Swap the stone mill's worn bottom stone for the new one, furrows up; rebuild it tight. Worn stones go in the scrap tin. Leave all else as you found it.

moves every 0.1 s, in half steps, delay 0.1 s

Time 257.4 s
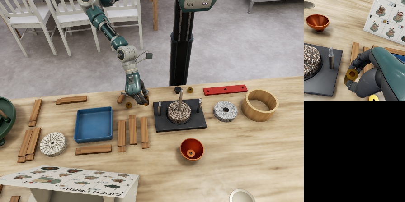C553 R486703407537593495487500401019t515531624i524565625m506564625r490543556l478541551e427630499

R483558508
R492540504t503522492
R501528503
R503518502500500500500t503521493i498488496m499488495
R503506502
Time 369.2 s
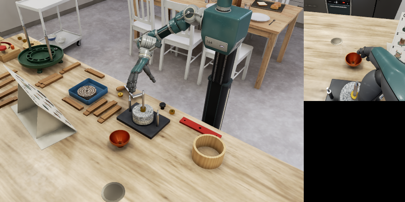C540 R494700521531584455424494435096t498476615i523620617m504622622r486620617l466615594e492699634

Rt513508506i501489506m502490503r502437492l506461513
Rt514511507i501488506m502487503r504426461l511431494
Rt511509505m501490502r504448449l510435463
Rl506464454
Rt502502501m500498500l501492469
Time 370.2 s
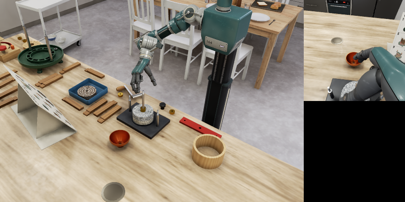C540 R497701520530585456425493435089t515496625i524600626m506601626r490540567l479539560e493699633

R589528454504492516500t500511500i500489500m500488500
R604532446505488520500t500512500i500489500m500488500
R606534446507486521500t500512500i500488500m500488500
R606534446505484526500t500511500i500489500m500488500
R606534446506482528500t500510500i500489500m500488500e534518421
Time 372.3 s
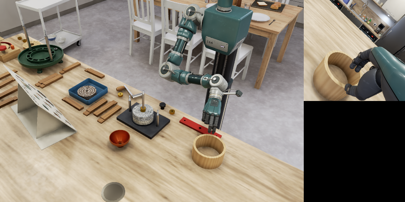C540 R574728479489593465472463411036t515521624i524572626m506572625r490540566l479539560e529713576

R515530506
R515544506
R509548505e504510512
R504542503
R502530502
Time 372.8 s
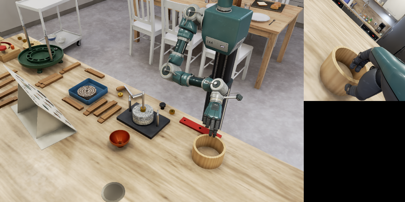C540 R577736480489593465472463411036t515521624i524572626m506572625r490540566l479539560e531715578

R502516502
R502506502
hold
hold
Rt500506500i500494500m500495500
hold
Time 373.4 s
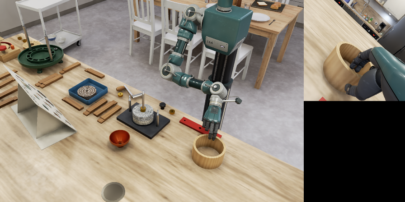C540 R577741480489593465472463411036t515521624i524572626m506572625r490540566l479539560e531716579

Ri500494500m500495500
Rt500505500i500494500m500495500
Rt500504500i500494500m500495500
Rt500504500i500494500m500495500
Rt500504500i500499500m500495500
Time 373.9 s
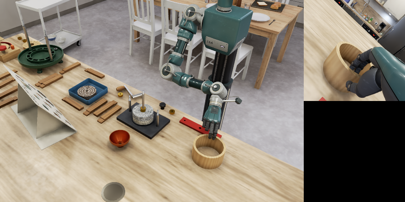C540 R577740480489593465472463411019t515529624i524563626m506564625r490540566l479539560e531716579

Rt500505500i500500499m500495500
Rt500505500m500495500
Rt500505500m500500499
Rt500505500m500501499
Rt500501499m500498499
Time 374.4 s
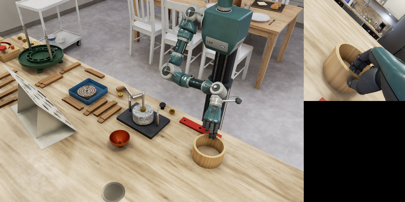C540 R577740480489593465472463411010t515536625i524562625m506560626r490540566l479539560e531716579

Rt502517493i499492498m500489496r500500498l500500498
Rt504532483i497484494m499481491r500500497l501500497
Rt506541475i496479491m498477487
Rm498477487r500500497l501501497
Rr500500497
Rt505537477l501500498
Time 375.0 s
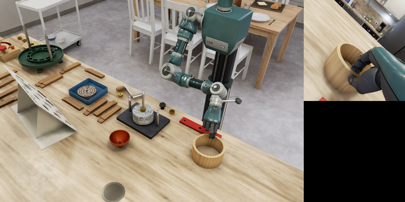C540 R577741480489593465473463411003t516541623i520559624m507558625r490540563l479539556e531716579

Ri500480491r500500497l500500498
hold
Rr500500497l500500498
hold
R500496502t504537478m498477487r500501498l500501498
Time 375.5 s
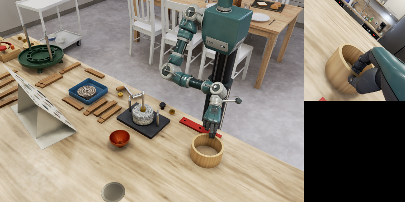C540 R577741480489593465473463411003t516541623i519559624m507558625r491540558l479540553e531716579

R497480504
R491462509
R475440521t503537478r499501499l500501499
R460426533e453482510
R451416541t500536478i501478490r499501499l500501499e445476511
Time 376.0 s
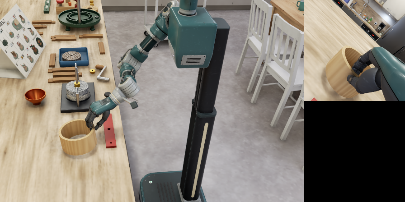C535 R454735532468593481420463453002t518541623i519560625m506557625r490541557l478541551e486718633

R488414566e468476547
R488414566e471476543
R490414565t499535479i503476489m500480487r500502499e472474542
R491416563e472470539
R491416563t497535479i502477489
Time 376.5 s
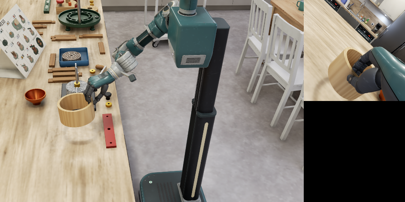C535 R451713548468593481420463453002t520541623i521561625m505555625r490543556l478542551e479712645

R490418565t495536478i498481491
R489420569502500501500i497482492m500477486
R487428573t497535479i498480491
R487436581t497535479i497481492m500476485e485466564
R486448588i498480491e495468577
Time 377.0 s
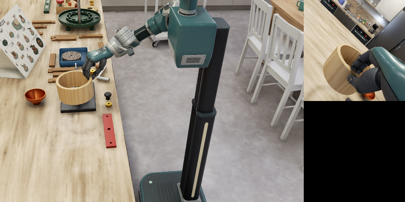C535 R447694566468593481420463453003t517541623i521560625m505558626r490543555l478542550e473704655

R485456592e506472589
R484470596t496534479
R482480598502500501500
R484490599t496534480i499479490m499476484
R484496599
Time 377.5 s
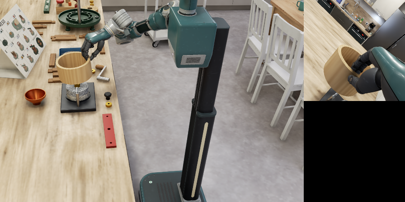C535 R442685591468593482420463453003t517542622i520560625m505558626r490543555l478542550e476697678

R483500601t496533480i500478489
R484498599t497533481i502476489
R485500592
R487504581i501478490
R492514553t497535480i498484493m497474483
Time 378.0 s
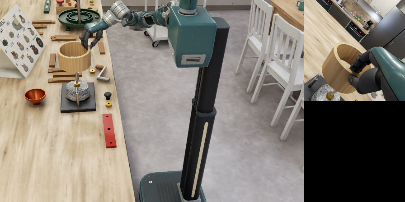C535 R437686617468593482420463453003t513540623i524557624m507559626r490543555l478542550e494690705

R496520526t505536480i497493497m497473482
R499516507t516531484i498504501m497472480
Rt525528485i498494497m497476486
Rt526522489i498491496m497480489
Rt521513494i498491496m499488494
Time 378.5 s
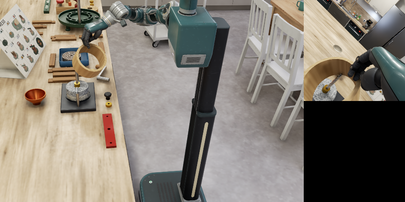C535 R436689623467593482420463453000t498563610i522545619m506546619r490543555l478542550e503686713

R504502498t520514493i499497499
Rt520515492m498486493
Rt520516492m498486492
Rt520517491i499499500m498485491
Rt520518490i499498499m498484490
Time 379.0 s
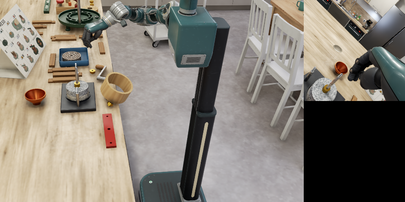C535 R436689623467593482420463453000t499563611i520539617m506547622r490543555l478542550e503686713

Rt520517490i499497499
Rt518510495i501501501m499488493r500501498l500501499
Rt517503500i501505504m499492495l500501498
Rt516497504i502509505m500496497r500501498
Rt518491508i502510506m502500500r500501498l500501498
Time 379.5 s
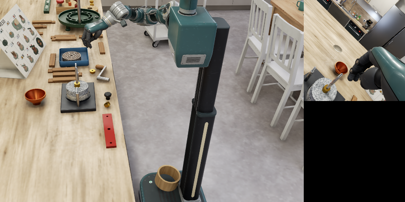C535 R436689623467593482420463453000t495560612i521541619m504547622r490544554l478543549e503686713

Rt519484511i502511505m503505502
Rt515482510i502508503m502506502r500500501l501499502
R503500490t508482508i501506501m501507502r500500502l500500502
R508502472501500498500t511474509i501510501m502514503r500499502l501499503
R514508449501500496500t507463508i501517501m503525503r500498505l501498505
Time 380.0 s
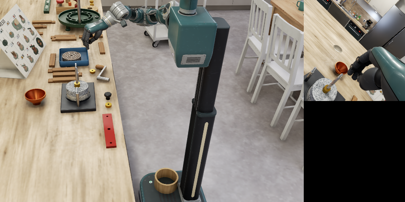C535 R436689622467593482420463453000t500557615i523554624m508550623r490544555l478543550e503686713

R519514422502500494500t506460506i501520501m501528502r500498507l501497506
R523518402504500495500t506476501i500515500r500498506
R527518391504500495500t506489500m498508500
R530518391505500494500r500500502l500500502
R530518391505500494500t502500500m498499499r500500502e440528389
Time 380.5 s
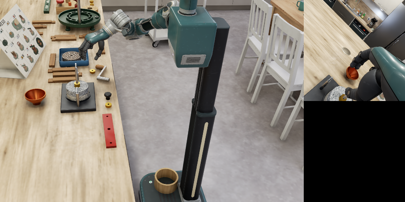C535 R441694600472595484418468452048t513514623i524576625m509580626r490541562l478540556e488698693

R530518391504500495500t501501500l500500502e448522388
R528518390502500494500t501502501m499499499r500500502e458518388
R528520390504500493500m500499500r500500502l500500501
R527520391504500493500m500499500l501500501
R530520391502500494500r500499501
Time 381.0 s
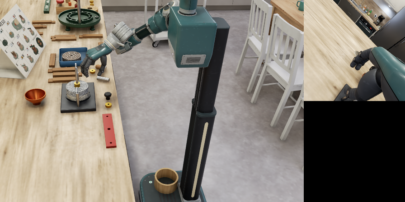C535 R448699573478597487417475451046t514516624i524576625m507578625r490541565l478540558e475704663

R530520391502500494500t501501500m499499500e475484406
R528520393504500495500m499499500l500499501e474472410
R524518397504500495500e487480410
R522516406502500494500e503494413
R518512429501500496500e508496436
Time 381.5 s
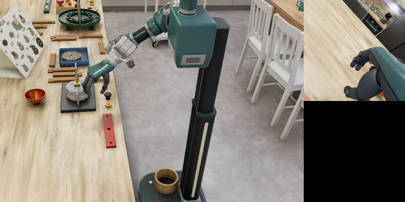C535 R455704546483598491415481450045t515517624i524576625m506577625r490540566l479539559e470701637

R513508456
R508504481
hold
hold
hold
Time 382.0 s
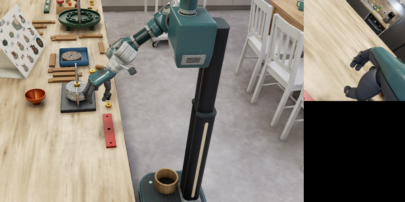C535 R457706538485598491415482450045t515517624i524576625m506577625r490540566l479539560e471701628

hold
R501494498505480497500
R501490498508460494500
R499486502511442491500
R500486500511432491500
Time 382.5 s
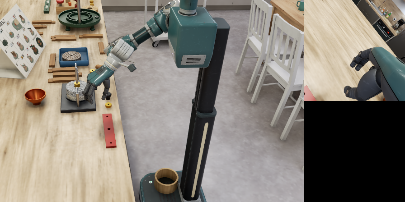C535 R457705538489599492425487435045t515517624i524576625m506577625r490540566l479539560e470699630

R500482500513426490500
R501482498513424490500
R503484497509430492500
R503490497505434494500
R501496498503432497500
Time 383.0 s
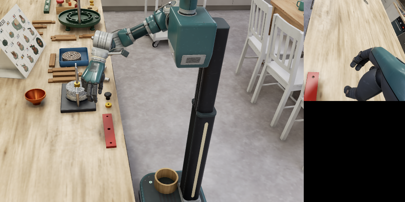C535 R457701538499600499476499403045t515517624i524576625m506577625r490540566l479539560e464692635

R501498498501426498500
R503500500500424500500
R503500500500426500500
R503498500500436500500
R503498497500450500500
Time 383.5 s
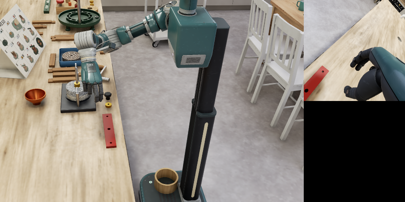C535 R457701538500600500538500408045t515517624i524576625m506577625r490540566l479539560e462687632

R503498497500472500500
R503500500
hold
hold
hold
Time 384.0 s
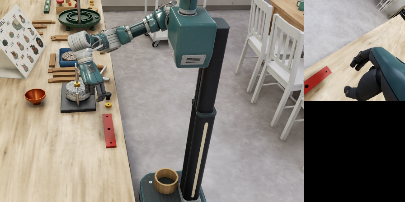C535 R457701538500600500554500416045t515517624i524576625m506577625r490540566l479539560e462684628

hold
R504500498497520500500
R503500500493542499500
R504502501490560499500
R504500501488570498500
R504500501487576500500
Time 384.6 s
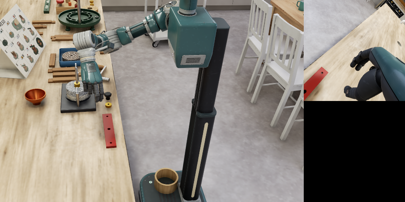C535 R457701538500600496531496405045t515517624i524576625m506577625r490540566l479539560e463688634

R504500501487576500500
R506500500490564499500
R505500497493548499500
R503500497496528499500
hold
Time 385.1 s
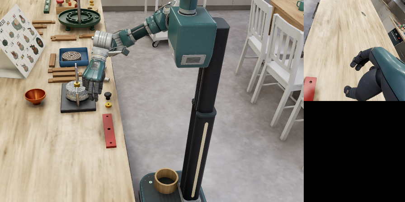C535 R457701538496599487475487404045t515517624i524576625m506577625r490540566l479539560e466696640

hold
hold
R520494498502488501500
R541486498504474501500
R566474496506456502500
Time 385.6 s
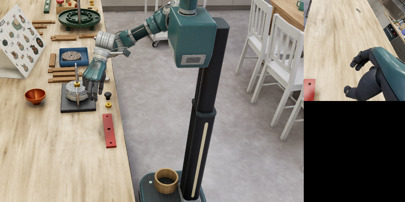C535 R459700538496599487475486404045t515517624i524576625m506577625r490540566l479539560e466695640

R582466496509444502500
R593462498509436502500
R595460497509434502500
R595460497510434501500
R595462497510436501500
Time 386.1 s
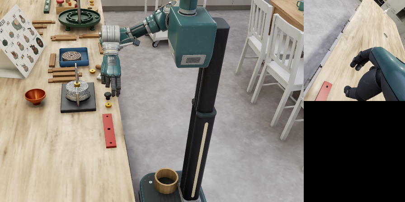C535 R478692538499600492519492402045t515517624i524576625m506577625r490540566l479539560e463689634

R595462497508436499500e486444451
R589464497507440501500e477420462
R569472499507452501500e478418473
R548482499506468500500e487440481
R524490499503484500500e495468490
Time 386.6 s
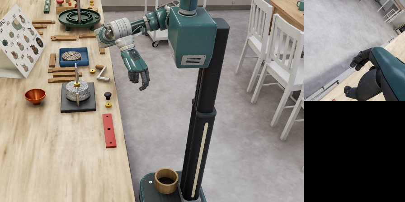C535 R500683538500600499566499425045t515517624i524576625m506577625r490540566l479539560e460674622

Re498490499
hold
R503500500
R503500503
R499500517e492490525
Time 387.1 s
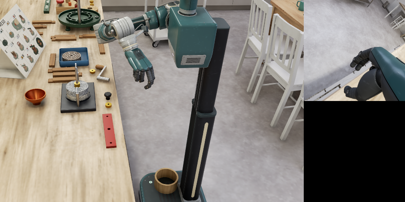C535 R503682538500600500571500430045t515517624i524576625m506577625r490540566l479539560e459670621

R490502536500498500500e484480550
R480502567e483490575
R473504593501496498500e488510592
R469502608501496498500e494520605
R468504612500496500500e500520611
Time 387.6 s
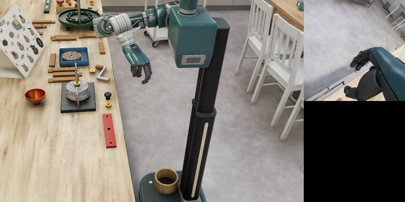C535 R499682550500600500572500431045t515517624i524576625m506577625r490540566l479539560e456668634

R469504610500496500500e509518613
R471504612501494498500
R469502610
R469504610503496500500
R469504610503494500500
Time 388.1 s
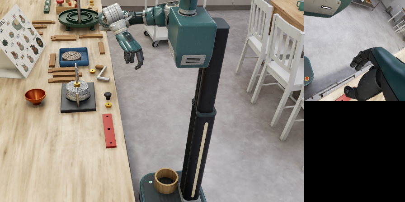C535 R490683578500600499575499433045t515517624i524576625m506577625r490540566l479539560e459673663

R472506610
R475506610500494500500
R478506612500492500500
R484506615503492500500
R488508613503492500500e579482599
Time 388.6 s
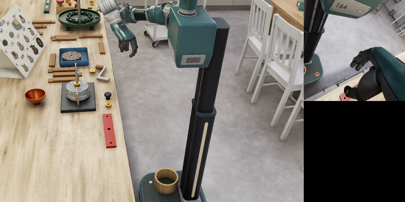C535 R482685610500600499578499438045t515517624i524576625m506577625r490540566l479539560e475674695

R491510613503492500500
R493510613501492498500
R495510614501492498500
R495508614500490500500
R493508613500490500500
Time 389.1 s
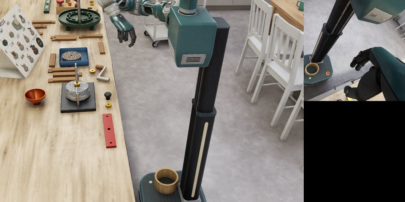C535 R479688637500600499582499442045t515517624i524576625m506577625r490540566l479539560e493669713

R493510613500490500500
R493510607501492498500
R496508597503492500500
R496504573
R498502548502496501500
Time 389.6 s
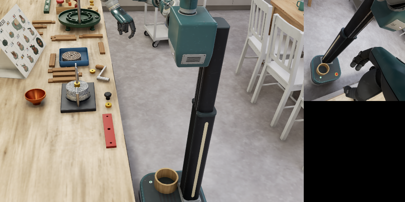C535 R477690666500600499586499449045t515517624i524576625m506577625r490540566l479539560e514657725

R500502521
hold
hold
hold
hold
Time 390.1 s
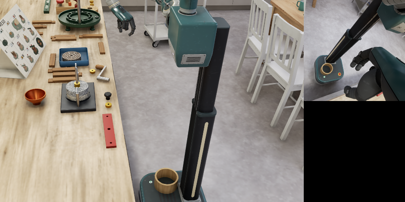C535 R477691673500600500587500451045t515517624i524576625m506577625r490540566l479539560e519653726

hold
hold
R503498497
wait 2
R517510496498500499500
R533524492497502495500
R557542488495502490500
R572554483493504489500
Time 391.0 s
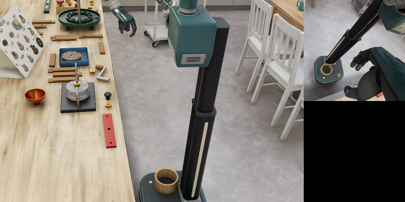C535 R480693672501600499587498450045t515517624i524576625m506577625r490540566l479539560e521651727

R582562481492504488500
R582564481492504488500e541458501
R579568478492504488500e528472501
R575572474492504488500
R567576470492504488500
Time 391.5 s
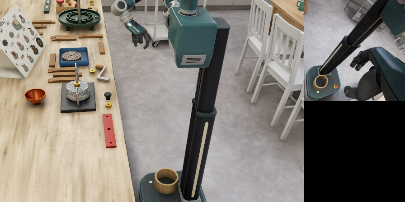C535 R499709668511599493585487448045t515517624i524576625m506577625r490540566l479539560e531641728

R561580468493504489500
R551584462494502492500
R545586457494502492500
R537590453495502493500
R530590452495502493500
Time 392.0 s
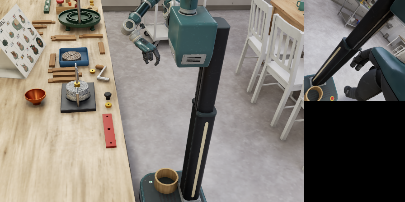C535 R515733658521597486581475447045t515517624i524576625m506577625r490540566l479539560e524652727

R527590450497502495500
R526590448497502495500
R526592448497502495500
R527592450497502495500
R527592450495502496500
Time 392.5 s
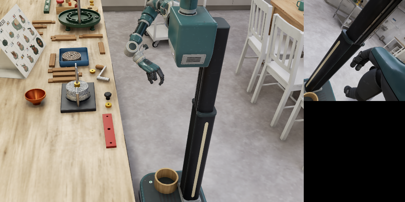C535 R521754647526595483579469447045t515517624i524576625m506577625r490540566l479539560e518671724

R526590451495502496500
R525588453495502496500
R523582454497500495500
R518564463e492554467
R514542475498500499500
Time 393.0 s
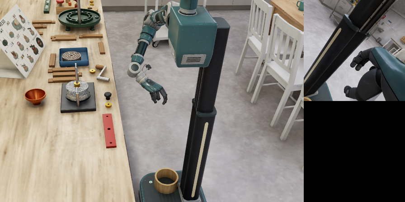C535 R528777635530593479577463447045t515517624i524576625m506577625r490540566l479539560e515693714

R505520488
hold
hold
hold
hold
hold
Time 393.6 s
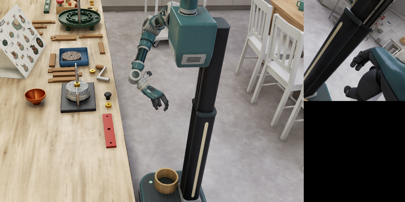C535 R529783631531593479576463448045t515517624i524576625m506577625r490540566l479539560e514697711

R500500500
hold
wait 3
R501506498e499504502
R501512498e499512502
R501520498e502520501
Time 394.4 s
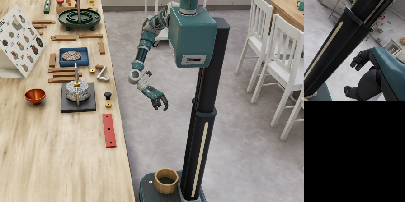C535 R529784632531593479577463448045t515517624i524576625m506577625r490540566l479539560e514698711

R503526497e502526501
R503534497e502532501
R501540498e502538501
R501544498e502542501
R501550498e501546498
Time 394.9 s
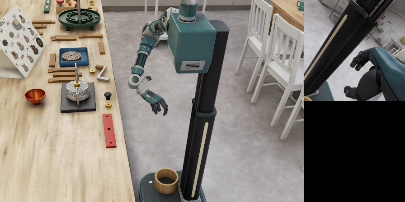C535 R529792632531593479576463448045t515517624i524576625m506577625r490540566l479539560e514705711

R501552498e501546498
R501546498e500542500
R501544498e500542500
R501540498e500540503
R501544498e502542501
